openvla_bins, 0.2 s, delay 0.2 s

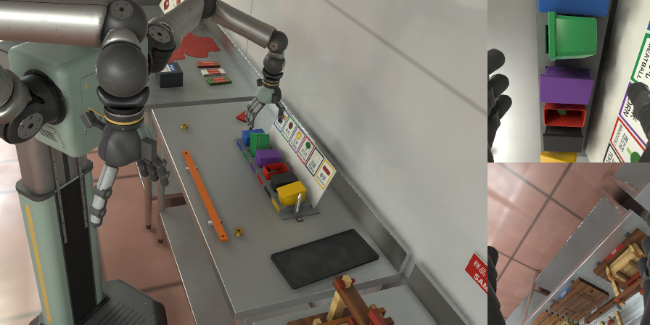R -200 55 837, -11 81 58, 50 -46 73, 126, tips 0 -75 145, 23 74 147, 0 74 147, -23 74 147. L 80 -160 1831, -11 81 58, 93 -11 34, 108, tips 0 64 145, 23 -62 146, 0 -62 147, -23 -62 147. Base. Camera 1101, 11 -81 -58

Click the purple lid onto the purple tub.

128 128 128 128 128 128 255 128 128 128 128 128 128 128 128 128 128 128 128 131 136 123 128 128 128 187 128 122 128 128 134 127 128 134 128 128 134 128 128 128 128
